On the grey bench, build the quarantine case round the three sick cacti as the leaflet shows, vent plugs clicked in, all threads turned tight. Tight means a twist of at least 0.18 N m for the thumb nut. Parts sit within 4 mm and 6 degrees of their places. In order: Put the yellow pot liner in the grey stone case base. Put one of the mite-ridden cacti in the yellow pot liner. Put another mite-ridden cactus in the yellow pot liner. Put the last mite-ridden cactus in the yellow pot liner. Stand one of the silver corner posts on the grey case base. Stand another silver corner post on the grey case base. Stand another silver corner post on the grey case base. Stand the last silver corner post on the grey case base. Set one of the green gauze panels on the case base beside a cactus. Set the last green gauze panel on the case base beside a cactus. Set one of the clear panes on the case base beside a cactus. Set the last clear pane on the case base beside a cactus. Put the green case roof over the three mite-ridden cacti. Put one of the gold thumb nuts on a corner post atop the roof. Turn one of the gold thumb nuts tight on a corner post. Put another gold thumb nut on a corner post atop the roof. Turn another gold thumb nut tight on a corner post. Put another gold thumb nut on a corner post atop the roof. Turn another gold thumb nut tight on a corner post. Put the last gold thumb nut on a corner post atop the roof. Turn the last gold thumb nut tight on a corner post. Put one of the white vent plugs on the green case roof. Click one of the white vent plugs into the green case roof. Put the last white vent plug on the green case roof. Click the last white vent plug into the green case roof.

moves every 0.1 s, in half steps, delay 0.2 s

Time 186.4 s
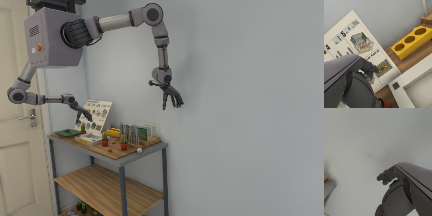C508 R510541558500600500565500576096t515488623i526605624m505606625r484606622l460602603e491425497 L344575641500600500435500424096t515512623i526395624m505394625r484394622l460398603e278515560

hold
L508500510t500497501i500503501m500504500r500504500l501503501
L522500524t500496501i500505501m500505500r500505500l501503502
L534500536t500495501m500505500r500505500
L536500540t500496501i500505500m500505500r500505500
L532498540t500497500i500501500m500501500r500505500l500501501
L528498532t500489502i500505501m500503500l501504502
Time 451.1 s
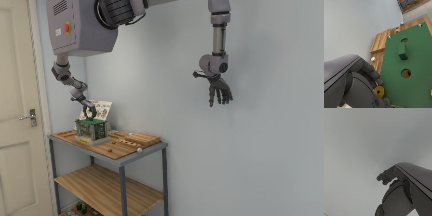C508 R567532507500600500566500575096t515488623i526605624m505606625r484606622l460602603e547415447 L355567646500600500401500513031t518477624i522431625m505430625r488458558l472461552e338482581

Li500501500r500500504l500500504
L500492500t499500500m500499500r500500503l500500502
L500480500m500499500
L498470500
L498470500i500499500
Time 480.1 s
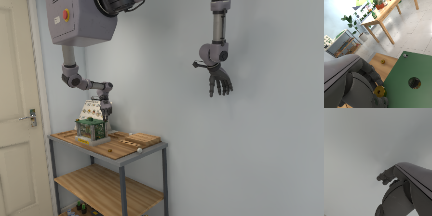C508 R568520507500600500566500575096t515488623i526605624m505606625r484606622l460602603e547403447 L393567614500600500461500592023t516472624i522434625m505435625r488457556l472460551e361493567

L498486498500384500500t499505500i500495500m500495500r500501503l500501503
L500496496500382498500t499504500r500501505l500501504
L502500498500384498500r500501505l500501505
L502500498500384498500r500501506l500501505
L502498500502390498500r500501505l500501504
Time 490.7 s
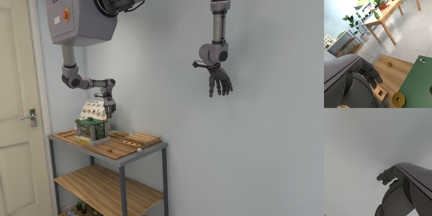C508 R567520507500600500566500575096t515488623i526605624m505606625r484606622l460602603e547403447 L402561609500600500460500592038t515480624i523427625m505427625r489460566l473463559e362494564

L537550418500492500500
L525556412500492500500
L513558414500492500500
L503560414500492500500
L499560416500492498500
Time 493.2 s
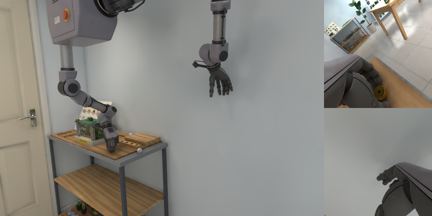C508 R567520507500600500566500575096t515488623i526605624m505606625r484606622l460602603e547403447 L413605557500600500444500583038t515480624i523427625m505426625r489460566l473463559e373506526

Lt500492500i499509500m500509500
Lt500491500i499506500m500505500
Lt500497500i499506500m500505500
Lm500504500
Lt501491497i499507498m500506498r500500499l500500499
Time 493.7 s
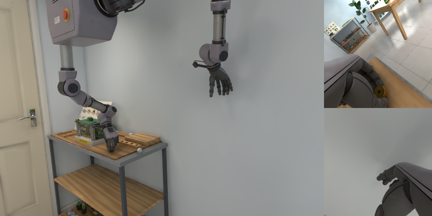C508 R567520507500600500566500575096t515488623i526605624m505606625r484606622l460602603e547403447 L413605557500600500444500583023t515472624i522434626m505434625r489460566l473463559e373506526

Lt501483495i499509497m500508497r500500497l500500497
L500496502t502481494
L500478502m500506497r500500497
L500460500t502484495r500500497l500500498
L500454500t501485496l500500498
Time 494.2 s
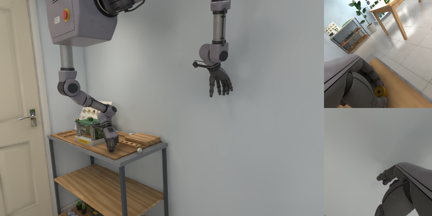C508 R567520507500600500566500575096t515488623i526605624m505606625r484606622l460602603e547403447 L413604558500600500444500583019t515471624i522437625m505437625r489460563l473463557e373506526

L500458500i499509497m500507497r500500497l500500498
L500476500t502482495i499510497m500508497r500499497l500500498
Lt502480493i499511496l500499498
Lt503478493i499513496m500510496r500499498l500499498
Lt502479493i499512496r500499498l500499498
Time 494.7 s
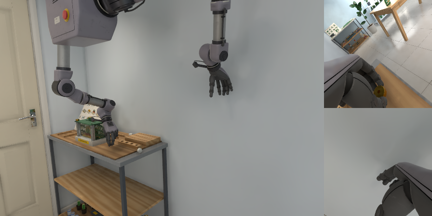C508 R567520507500600500566500575096t515488623i526605624m505606625r484606622l460602603e547403447 L413595557500600500444500583019t515470624i522437625m505437625r488460559l473463554e368505522

L498498502500496500500t502480494
L494492508500480500500
L486486512500462500500t502482494i499511497m500509497r500499499l500499499
L480482516500448500500t502483495i499510497m500508497
L480480518500438500500l500499499
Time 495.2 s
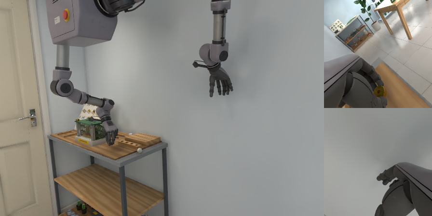C508 R567520507500600500566500575096t515488623i526605624m505606625r484606622l460602603e547403447 L412594558500600500436500577019t515470624i522437625m505437625r488458556l473462552e366505521

L478476520500434500500t502484495m500507497l500499500
L478476520502434500500t502485496i499509498
L478476520502434498500t502486496m500507498
L476474522502432498500
L472472524500434500500t502486496i499508497m500506498
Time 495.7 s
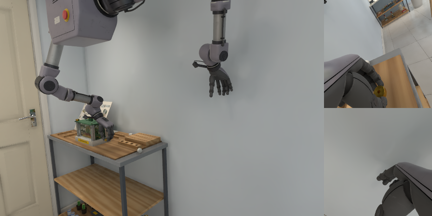C508 R567520507500600500566500575096t515488623i526605624m505606625r484606622l460602603e547403447 L407588563499600500405499530019t515471624i522437626m505437625r488457556l472460551e349500517

L476472524500436500500t502488497m500505498
L476474522502436500500t501489497i499507498
L478476518502434500500
L480480516502432500500t501488497
L484480518502434502500
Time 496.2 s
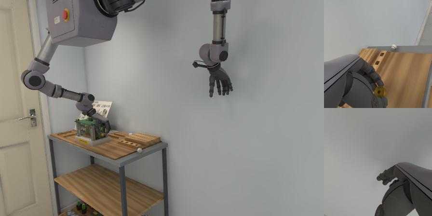C508 R567520507500600500566500575096t515488623i526605624m505606625r484606622l460602603e547403447 L400581569500600499404500471019t515471624i522436626m505437625r488457556l472460551e337493508

L484480516502436502500
L482480516502436502500
L480480516502434502500
L482478518502434502500
L480478518502434502500t501489497m500504498
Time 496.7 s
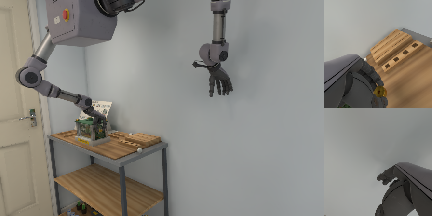C508 R567520507500600500566500575096t515488623i526605624m505606625r484606622l460602603e547403447 L395575574500600499438500421020t515471624i522437626m505437625r488457556l472460551e340491496

L478478520500432502500
L478478520500432502500
L480476520502434502500
L480478518502434502500t501488497m500505499
L482480518500434502500t501487496i499508497m500505498
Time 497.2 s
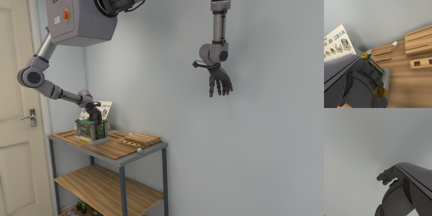C508 R567520507500600500566500575096t515488623i526605624m505606625r484606622l460602603e547403447 L390569579501600499494499400020t515471624i522437626m505437625r488457556l472460551e346492491

L482480518500434502500
L484480518500434504500
L482482516500432504500t501486496m500506498
L484484516498434502500t502483495i499509497m500507497
L480482518498434502500t502482495m500508497
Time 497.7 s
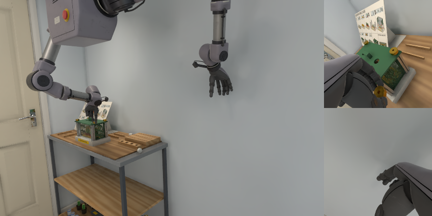C508 R567520507500600500566500575096t515488623i526605624m505606625r484606622l460602603e547403447 L385564584501600500552500414019t515471624i522437625m505437625r488457556l472460551e354496494

L478480522498432502500i499510497
L472482526498434502500
L468484528498440504500
L474490524498450504500t502484495i499509497m500507497
L484496516498462502500
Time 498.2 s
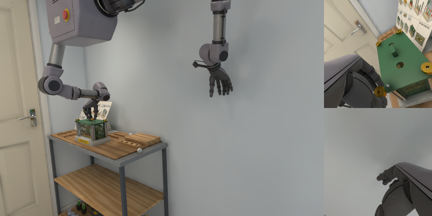C508 R567520507500600500566500575096t515488623i526605624m505606625r484606622l460602603e547403447 L379559589501600501591499459019t515471624i522437625m505437625r488457556l472460551e359502507

L492500508498478502500t502488497i499507498m500506498
Lt502489497m500505498
Lt501490498i500506499m500504499
L500500500500500500500
hold
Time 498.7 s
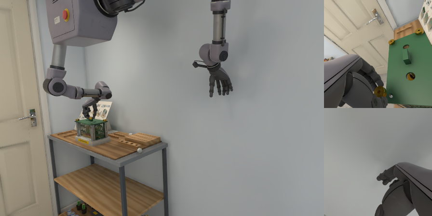C508 R567520507500600500566500575096t515488623i526605624m505606625r484606622l460602603e547403447 L376558592500600500598500481019t516471624i522437625m505437625r488457556l472460551e359503518

L500502500t501491497
L500510502t501492498i500505498m500504499
L500518506t501493498m500503499
L502522508
L502522508t501491498
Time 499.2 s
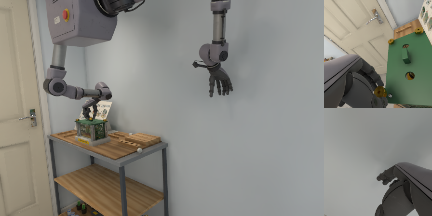C508 R567520507500600500566500575096t515488623i526605624m505606625r484606622l460602603e547403447 L376560593500600500598500481020t515471624i522437625m505436626r488457556l472460551e359503518

L502518504t501490497i500506498m500504498
L500514502t501489497
L500514500m500505498
L500514500t501488497i500507498
L500508500t501487496m500506498
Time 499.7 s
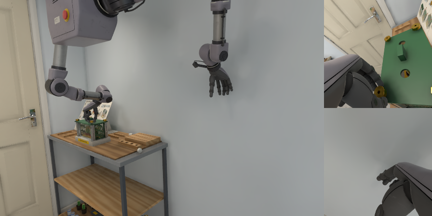C508 R567520507500600500566500575096t515488623i526605624m505606625r484606622l460602603e547403447 L376565594500600500598500481020t515471624i522437625m505437625r488457556l472460551e360504519

Lt501486496i499508498
hold
L500502500
L500502500500508500500t501487497
L500500500500548498500
L500498500500590498500t502486496
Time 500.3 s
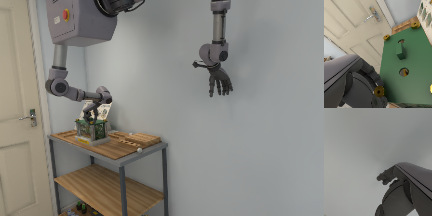C508 R567520507500600500566500575096t515488623i526605624m505606625r484606622l460602603e547403447 L376566594500600500598500480019t515471624i522437625m505437625r488457556l472460551e361504519

L500498500500614500500t502484495m500507497
L502500500500618500500i499509497
L502500500500618498500
L500498500502620498500t501485496i499508498m500506498
L500498498502618498500
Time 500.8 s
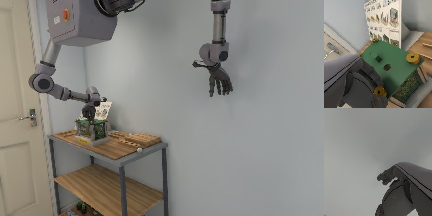C508 R567520507500600500566500575096t515488623i526605624m505606625r484606622l460602603e547403447 L376566594499600499550499413019t516471624i522437625m505437625r488457556l472460551e347498508

L500500498500618498500
L500500500500608498500
L500498500500596498500
L500498500500590498500t501487496i500507498m500505498
L500500500500584498500
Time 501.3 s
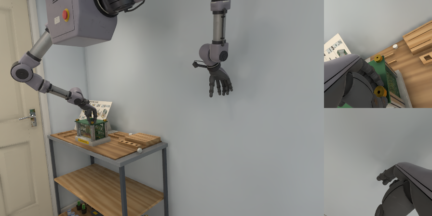C508 R567520507500600500566500575096t515488623i526605624m505606625r484606622l460602603e547403447 L376566593499600500452500412019t516471624i522437625m505437625r488457556l472460551e321483514

L500500500498584498500t500488497
L498500500498582500500m500504499
L498500500498584500500t500487496m500505498
L500500500498584500500
L500498500498594500500
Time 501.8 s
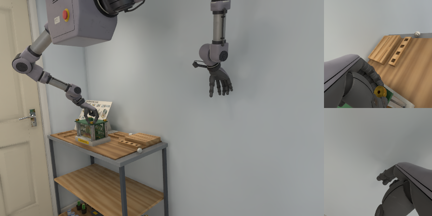C508 R567520507500600500566500575096t515488623i526605624m505606625r484606622l460602603e547403447 L376566593500600500405500470019t515471624i522437625m505437625r488457556l472460551e310471536

L500500500498608500500t501486496
L500498500498618500500t501485495i499508497m500506498
L500498500498620500500t501486496i500508498
L500500502498618500500t500494498i500503499m500503499
L500502504498616502500t500501500i500499500m500499500
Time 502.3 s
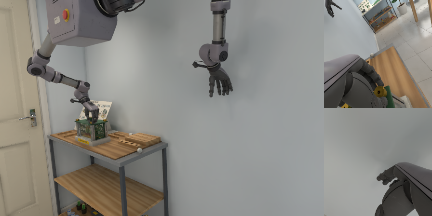C508 R567520507500600500566500575096t515488623i526605624m505606625r484606622l460602603e547403447 L376566593500600501419499558019t515471624i522437625m505437625r488457556l472460551e318474552

L500496502498578502500
L502488500498520502500t500501500i500499500m500499500
L498482500498460502500m500499500
L498480500500418502500t500501500i500498500m500498500
L498484500500396500500t500505500i501494500m500494500r500501502l500501501
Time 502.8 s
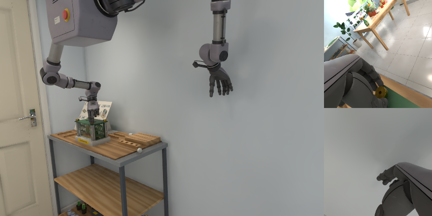C508 R567520507500600500566500575096t515488623i526605624m505606625r484606622l460602603e547403447 L376565594500600500465500594023t515473624i522435625m505435625r488457556l472460551e335488554

L500492498500388498500t500504500r500501505l500501504
L502498498500388498500r500501506l500501504
L502500498500390500500r500501505l500501505
L500500500500398500500r500501505l500501504
L502500498502410498500r500501504l500501504
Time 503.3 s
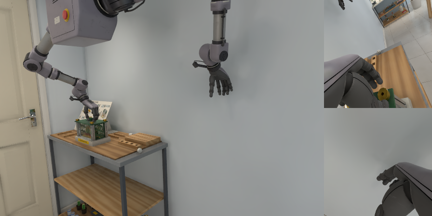C508 R567520507500600500566500575096t515488623i526605624m505606625r484606622l460602603e547403447 L376563593499600500404499527033t515477624i523429625m505430625r488459561l473461555e314468554

L504500500504420498500
L504498498502420498500r500500502
L502498498502420498500
L502500500502420498500
L502502500502412500500
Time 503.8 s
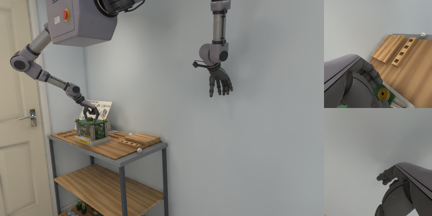C508 R567520507500600500566500575096t515488623i526605624m505606625r484606622l460602603e547403447 L376562593500600499413499450033t515477624i523429625m505429625r489460566l473462559e308468536

L502500500502406502500
L502500500502398502500
L502500502504394502500
L502500504504390502500
L502500502502386500500
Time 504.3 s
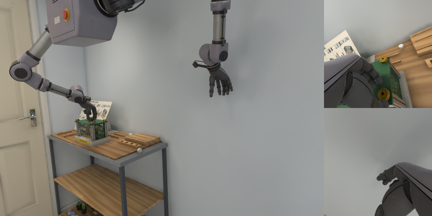C508 R567520507500600500566500575096t515488623i526605624m505606625r484606622l460602603e547403447 L376563593500600499479499402033t515477624i523429625m505429625r489460566l473462559e321482513

L500500502500388500500
L500500502500390502500
L500506502500388504500
L502514500500390502500i500501500m500501500
L502516500500412502500t500497500i500505500m500504500
